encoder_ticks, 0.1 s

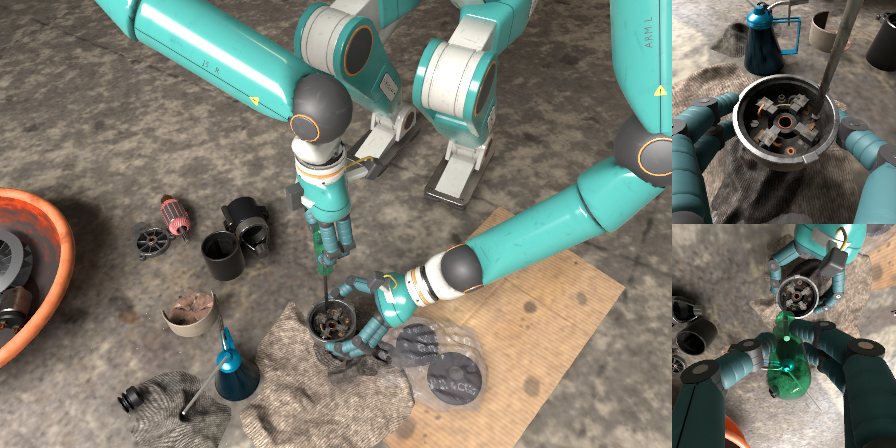R joints 122 27 -98 92 73 -70 36, 483 60 267, 2 -2 -100, 47 88 -1, 13, tips 0 -15 145, 12 12 145, -12 18 146. L joints 60 42 -69 70 -117 -19 -114, 502 80 81, 56 -67 -49, -77 -63 -2, 72, tips 0 46 145, 12 -43 146, -12 -43 146. Torso joints 19. Camera 828 325 846, -51 -36 -78, -54 84 -4
3436,2355,927,3095,2873,1255,2459,13,0,-15,145,12,12,145,-12,18,146,2726,2531,1266,2840,716,1828,754,72,0,46,145,12,-43,146,-12,-43,146,19

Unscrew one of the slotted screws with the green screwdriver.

3455,2358,900,3103,2882,1286,2176,0,0,12,131,12,-7,136,-12,-10,132,2776,2550,1192,2828,681,1807,828,58,0,12,138,12,-14,142,-12,-15,141,18
